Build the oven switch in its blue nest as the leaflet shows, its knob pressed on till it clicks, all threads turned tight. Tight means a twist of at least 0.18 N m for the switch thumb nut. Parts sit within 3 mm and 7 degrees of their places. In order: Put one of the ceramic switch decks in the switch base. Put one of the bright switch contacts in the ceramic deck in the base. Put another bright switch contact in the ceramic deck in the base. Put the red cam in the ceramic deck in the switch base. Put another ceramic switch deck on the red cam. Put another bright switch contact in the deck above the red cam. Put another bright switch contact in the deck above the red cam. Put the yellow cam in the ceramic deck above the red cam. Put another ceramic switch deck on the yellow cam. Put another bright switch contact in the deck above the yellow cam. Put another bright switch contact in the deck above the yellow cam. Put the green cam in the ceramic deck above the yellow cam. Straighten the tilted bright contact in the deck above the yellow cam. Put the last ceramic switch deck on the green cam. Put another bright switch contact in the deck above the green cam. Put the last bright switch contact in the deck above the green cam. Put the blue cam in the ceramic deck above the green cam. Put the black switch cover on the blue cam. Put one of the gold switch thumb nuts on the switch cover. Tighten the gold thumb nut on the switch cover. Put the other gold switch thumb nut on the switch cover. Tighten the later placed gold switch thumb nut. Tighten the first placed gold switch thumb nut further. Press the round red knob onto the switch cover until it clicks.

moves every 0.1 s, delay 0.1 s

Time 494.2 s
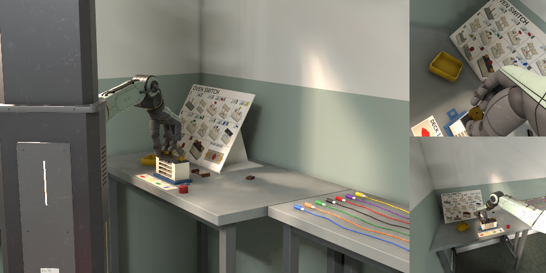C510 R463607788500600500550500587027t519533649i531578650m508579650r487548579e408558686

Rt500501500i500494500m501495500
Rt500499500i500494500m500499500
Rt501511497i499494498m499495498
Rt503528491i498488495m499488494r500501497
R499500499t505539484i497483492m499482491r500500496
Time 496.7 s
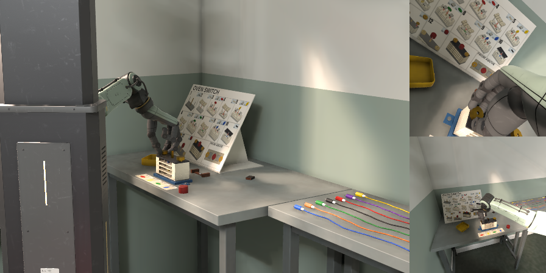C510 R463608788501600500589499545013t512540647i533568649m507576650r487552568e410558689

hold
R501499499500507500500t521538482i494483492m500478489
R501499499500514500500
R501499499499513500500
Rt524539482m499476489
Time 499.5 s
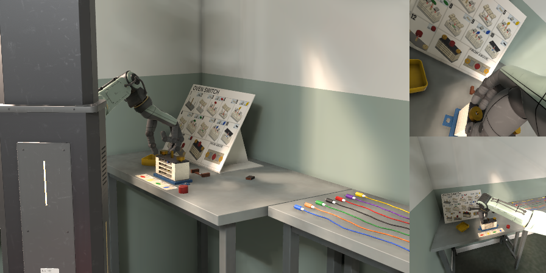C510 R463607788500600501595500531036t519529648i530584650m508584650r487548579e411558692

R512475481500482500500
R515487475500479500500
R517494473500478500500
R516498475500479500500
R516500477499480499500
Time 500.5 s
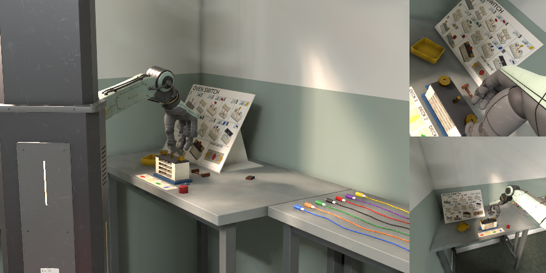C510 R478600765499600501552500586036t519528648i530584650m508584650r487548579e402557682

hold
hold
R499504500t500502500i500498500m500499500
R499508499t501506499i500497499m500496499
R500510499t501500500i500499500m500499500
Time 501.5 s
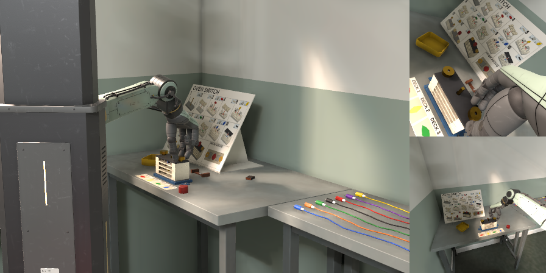C510 R478607764499600500550500587032t520531649i530582650m508581650r487548579e402557681

Rt500505500i500494500m500495500
Rt500504500i500494500m500499500
Rt500504500i500494500
Rt500507498i500496499m500495498
Rt502522493i498489496m499487495r500500497
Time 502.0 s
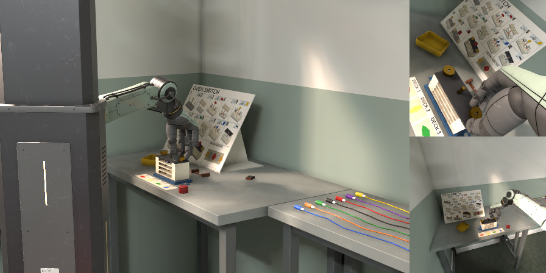C510 R478607764499600500550500587021t520536649i531575651m508577650r487548579e402557681

Rt503529489i498485494m499484493r500500496
hold
R500500500500502499500t502529489i498485494m499484493r500500497
R500500500500511499500t502532487i497483493m499482492r500500497
R500500500500521500500t503537484i496481493m499480491r500500497
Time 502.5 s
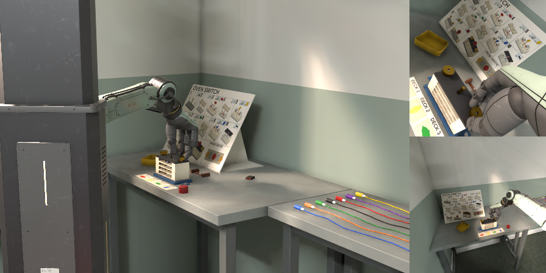C510 R478608764500600500553500585017t520538648i531573650m508575650r487549574e401557681

R500500500500525500500t504534486i497483494m499481492r500501497
R500500500500525500500t506537484i497482493m499479490r500501497
R501500499500524500500t509540482i497482493m498477489r500501497
R501499498500515500500r500501497
hold
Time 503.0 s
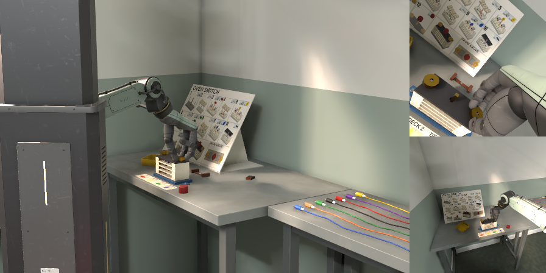C510 R478608765500600501583500555016t516538648i531570649m508576650r487550569e401557678

Rt511539482r500502498
R501499499500501500500
hold
hold
R501499500500507500500
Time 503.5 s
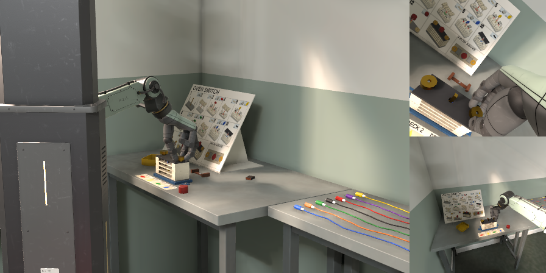C510 R478608765500600501585499553014t517539648i532571650m506574650r487552567e401557677

R501499500500512500500i495481492
R501499500499509500500
hold
Rt514538482
hold
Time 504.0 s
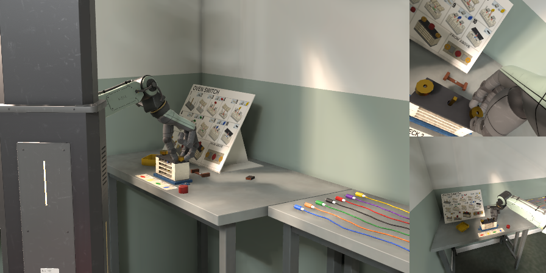C510 R478608765501600500590499543014t515540647i531571649m506574650r487552567e403557678

R501499499500502500500
R501499499500507501500
R501499499500512501500
R501499498500510500500t515538482i496481492
hold
R501499498
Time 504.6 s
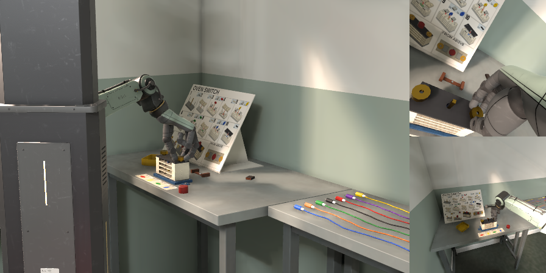C510 R478608765500600501595499532014t514540647i531571649m506575650r487552567e404557679

hold
R501499498499502501500t517538482i496481492m501477489
R501500498499508501500
R501500498500513500500
R500500499500510500500
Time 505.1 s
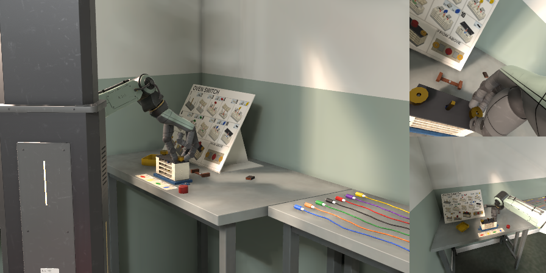C510 R478608765500600500597500525015t515539648i531571649m510575650r487552567e404557680

Rt518540481
hold
Rt519540481i496480491m497476488
Rt515530488i496485494m497482492
Rt505511497i498495498m498494497
Rt499500500i499501500m499500500
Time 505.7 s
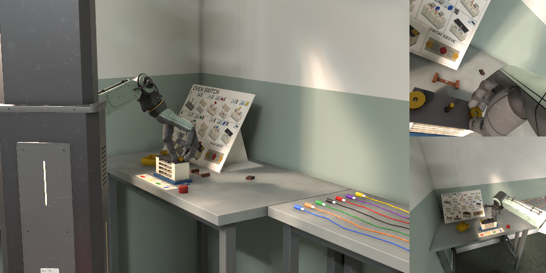C510 R478608765501600500598499520015t516539648i533571649m510575650r487552567e405557680

Rt500499500m501501500
Ri499501500
Rt501500500i499501500m501500500
R500500499t501498500i499503500m501502500
Rt502494500i499507500m500506499r500498504
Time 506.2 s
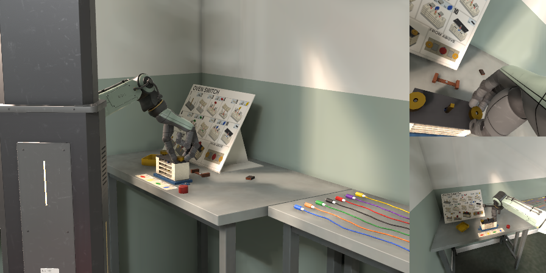C510 R478607765500600500598500519020t514537648i532574650m510577651r487552567e405557681

Rt504490500i499511500m499509499r500497507
Rt504493501i499510500m498506500r500497508
Rt503497501i500504500m499501500r500499507
Ri500499500r500500505
Rr500500503
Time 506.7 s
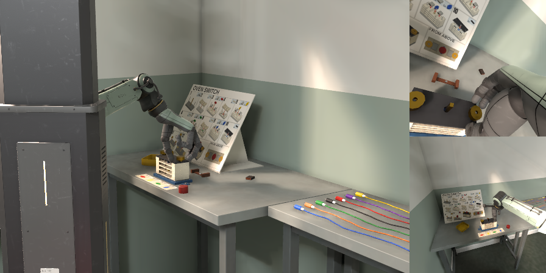C510 R478608764500600500598500519039t519527649i531586650m509585650r487548576e405557681

Rt500501500r500500502
hold
hold
R500500500500489500500t500503500i500497500m499497500
R500500500500478500500t501509498i500496499m499496499r500500499
R500500499500474500500t500501500i500499500m500499500r500500501
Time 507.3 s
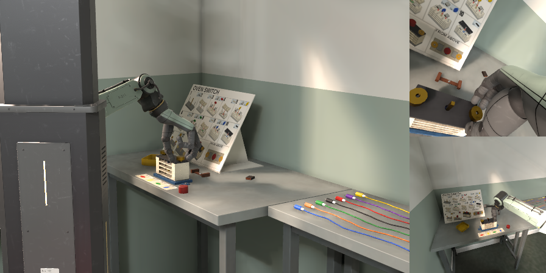C510 R478608765500600500595500530033t519530649i531582650m508583650r487549579e405557680

R500500499500474500500t500504499i500498500m500498499r500499500
R500499499500475500500t500497501i500502501m500501501r500500501
R500500500500475500500i500501500
R500500500501475500500i500501500m500500501
R501500499501475500500t500499500i500499500m500499500
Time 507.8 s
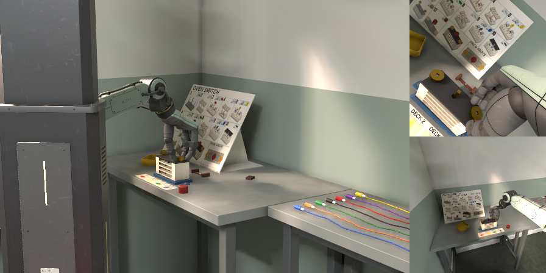C510 R478608765500600500570500572031t520532649i531582650m508582650r487548580e401557678

R501500499500478500500t500503500i500498500m500497500
R500500500500488500500t500506500i500495500m500494500
Ri500495500m500494500
Rt500505500i500495500m500494500
R500500500500500500500t500499500i500495500m500499500
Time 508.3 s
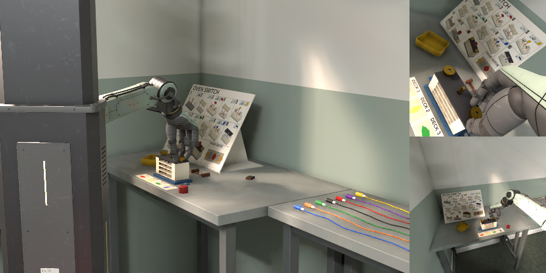C510 R478607765500600501550500587022t520535649i531577650m508576651r487548580e402557681

Ri500498500m500499499
Rt501513497i499495499m500493497r500500498
Rt502528491i498489496m499486494r500500496
Rt503531488i498486494m499484493
Rt504531488r500500496
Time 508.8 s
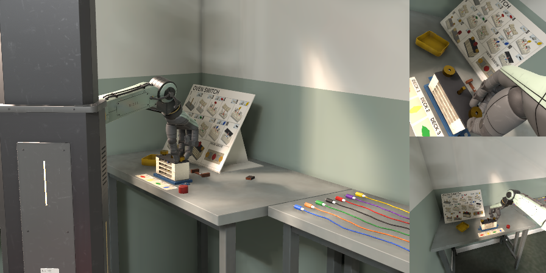C510 R478607764500600500550500587017t519538649i531574650m508574650r487549577e402557681

R500500500500503500500t505533486i497484494m500482492r500500497
R500500500500513500500t505537484i497483494m499480491r500500497
R500500500500522500500t506539482i496482493m499479490r500500497
R500500500500526500500r500501497
R501500500500526500500r500501497
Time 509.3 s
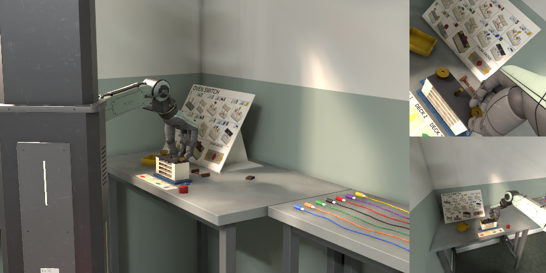C510 R478608765500600500568500573016t517539648i531573649m508575650r487549572e400557679

R501500500500524500500t509539482m498478489r500501497
R501499499500516500500
Rt513539482m499477489r500501498
hold
Rt514540482r499502499
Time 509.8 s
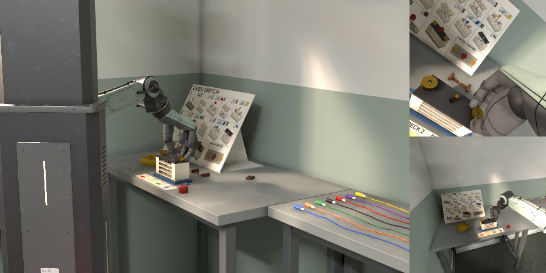C510 R478608765500600501585499552016t514538648i531572649m508576650r487550568e401557677

R501500499499502500500
R500500499499507500500
R500500499500512500500
R500500499500509500500t514540481
R501500499500504501500
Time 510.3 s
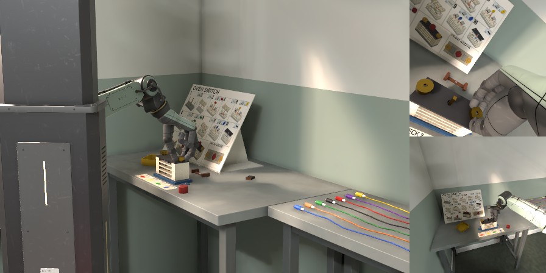C510 R478608765501600500591499542017t515538648i531572649m510576650r486552568e402557678

Rt515540482m497475488
hold
R500500499500501500500
R500500500500507500500
R500500500500512500500
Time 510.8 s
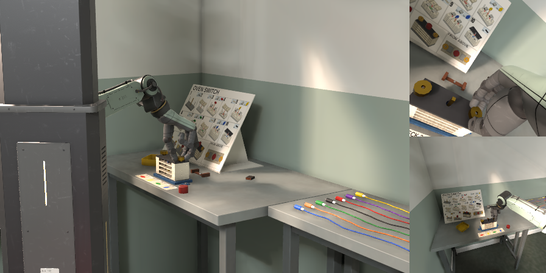C510 R479607765500600501592499540017t517538648i531572649m512576650r486552568e403557678

R500500499499510500500
Rt509540481i497484494m494475487
hold
hold
R500499498500507500500t506539482m503483492
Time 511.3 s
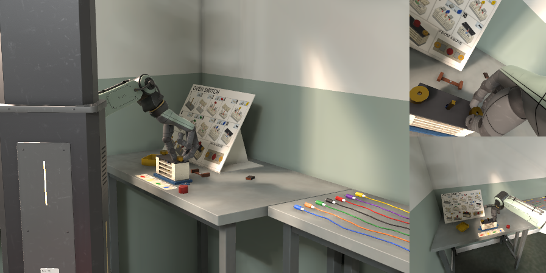C510 R478608765501600500595500530012t524540648i530572649m503570648r486552568e404557679

R500499499500513500500t505538483i497482493m505486494
R500499500500510501500
R500500500t504538483m502482491
R500500500500501500500
hold
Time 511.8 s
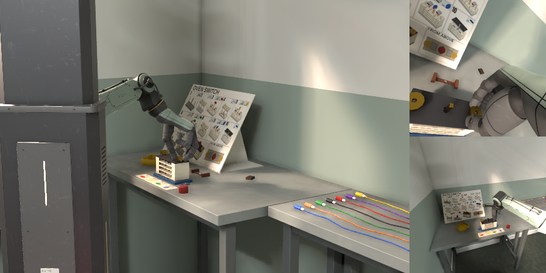C510 R478607764500600500598500518014t524539648i531573649m508572649r486552568e406557681

hold
Rt501530488i497486495m499486493
Rt500511497i499495499m500495498
Rt500499500i500501500m501500500
Rm501500500
Ri499501500m501500500
Rt500500499m500501500
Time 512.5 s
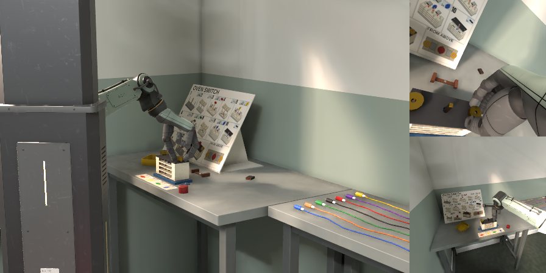C510 R479607764501600500598499518019t524537649i532576650m508573650r486552568e406557681

Rt500498500i500502500m500503500
Rt498493500i500506500m500508500r500498503
Rt497491500i499511499m500511500r501497507
Rt497494500i499507500m500510500r501497508
Rt497498500i500502500m500503500r500499507
Ri500498500r500500505
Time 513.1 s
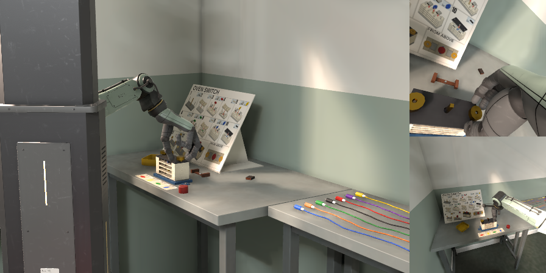C510 R478607765500600500598500518038t522528648i531585650m508585650r487549574e406557681

Ri500498500m500498500r500500503
hold
Rr500500501
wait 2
R500500500500489500500t500503500i500498500m500497500
R500500500500477500500t500504500m500498500
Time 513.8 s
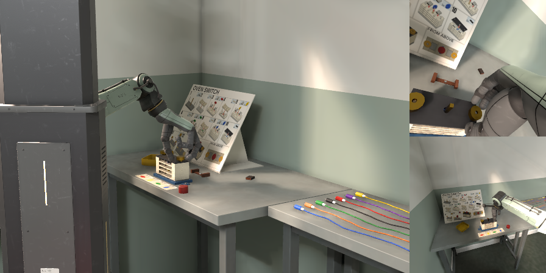C510 R478607765500600500598500518036t520528648i531583650m508584650r487549580e406557681

R500500499500473500500t501516496i499492498m500493497r500500497
R500500499500474500500t500501500i500499500m500499500r500499500
R501499500501475500500t500508498i500496499m500496499r500500499
R501499500501475500500t499493502i501503501m500502502r500500502
R500500500500475500500
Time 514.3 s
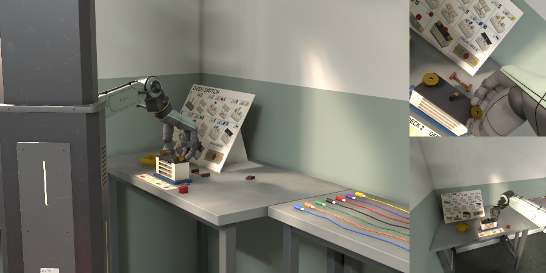C510 R478607765500600500580500560024t520536647i530579649m508579649r487548579e401557678

R501500500500475500500t499492502i500503501
R501500499500474500500t500498500
R500500499500474500500t500501500
R500500500500474500500t500503500m500499500
R500500500500480500500t500506500i500496500m500496500
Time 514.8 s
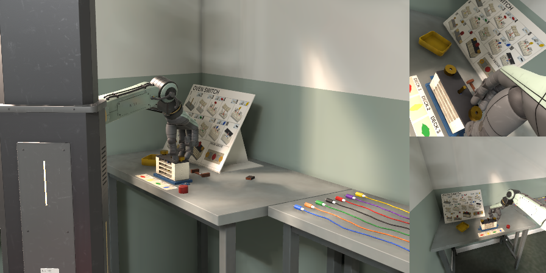C510 R478607764500600500543500590032t519530649i531581650m508581650r487548580e402557682

Rt500506500i500495500m500495500
R500500499500498501500t500506500i500495500m500495500
Rt500501500i500494500m500495500
R500500500i500495500m500499500
Rt501510497i499496498m500495497r500500499
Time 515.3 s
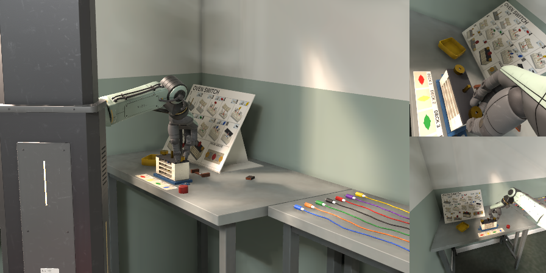C510 R478607764500600501525499597021t520536649i531576650m508576651r487548580e405558685

Rt502526491i498490496m500489494r500500497
Rt504539484i497484494m499483492r500500496
Rt504540482i497482493m499481491r500500496
Rt504539483r500500497
R501499501500508500500t502531488i498485495m500484494r500500497
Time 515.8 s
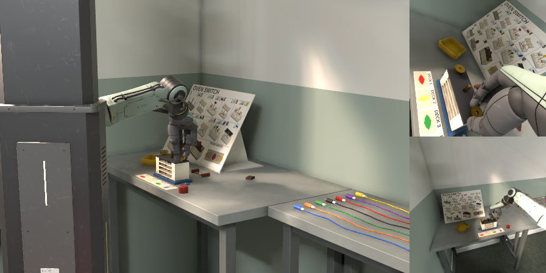C510 R478608764500600500526500597017t520539648i530574650m508575649r487548576e405558685

R500500501500520500500r500500497
R500500500500526500500t503533487m499483493r500501497
R500500500500527499500t504528490i499489497m499485494r500501497
R500500499500525499500t507531488i498488496m498482492r500501497
R501500499500516500500t510535486i498488495m498479491r500501497
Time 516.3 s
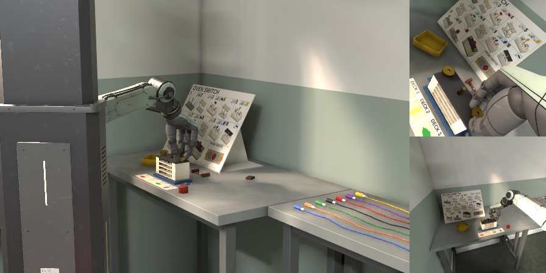C510 R478608765500600500557500582016t515539648i531571649m509577650r487549571e401557680

Rt512538483i497486494m498477489
Rr500502498
R501499499
R501499499500502500500t512537484
R501499500500507500500
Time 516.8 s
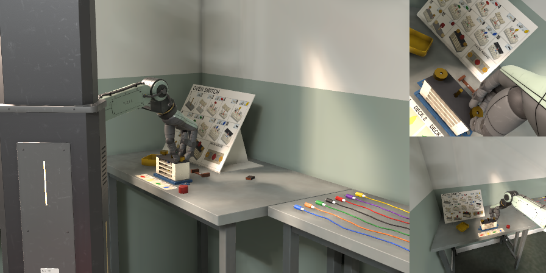C510 R478608765500600501567500574015t515540648i531571649m507576650r486552567e400557678

R501499500499512500500
R501499499500510500500t514537484
R501499499500504500500
hold
hold
